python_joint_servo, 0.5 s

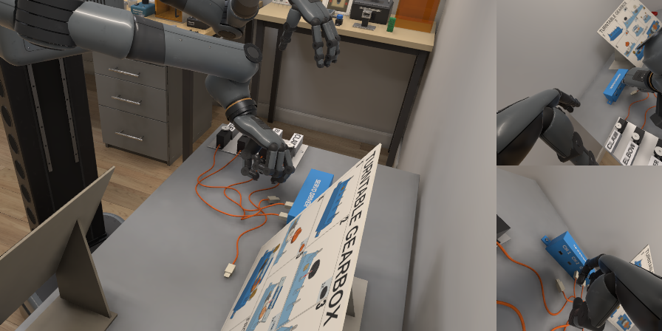R joints 92 8 -92 65 -137 72 -109, 604 132 50, 26 -33 -91, 95 24 18, 12, tips 18 26 108, 26 66 109, 6 44 75, -13 40 66. L joints 9 57 15 133 56 -97 30, 492 354 244, 0 0 -100, -100 0 0, 96, tips 17 13 122, 29 -106 123, 6 -107 125, -18 -107 121. Torso joints 613. Base. Camera 1064 -431 564, -56 62 -55, 71 70 8
right.servo_j([1.601, 0.142, -1.603, 1.127, -2.396, 1.265, -1.911])
right.gripper.move(0.012)
right.move_thumb(0.018, 0.026, 0.108)
right.move_index(0.026, 0.066, 0.109)
right.move_middle(0.006, 0.044, 0.075)
right.move_ring(-0.013, 0.040, 0.066)
left.servo_j([0.152, 1.003, 0.254, 2.315, 0.981, -1.700, 0.530])
left.gripper.move(0.096)
left.move_thumb(0.017, 0.013, 0.122)
left.move_index(0.029, -0.106, 0.123)
left.move_middle(0.006, -0.107, 0.125)
left.move_ring(-0.018, -0.107, 0.121)
torso.move(0.613)
base.move(0.000, 0.000, 0.000)

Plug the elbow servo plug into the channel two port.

right.servo_j([1.634, 0.231, -1.661, 1.246, -2.410, 1.045, -2.139])
right.gripper.move(0.013)
left.servo_j([0.154, 1.003, 0.254, 2.314, 0.981, -1.699, 0.530])
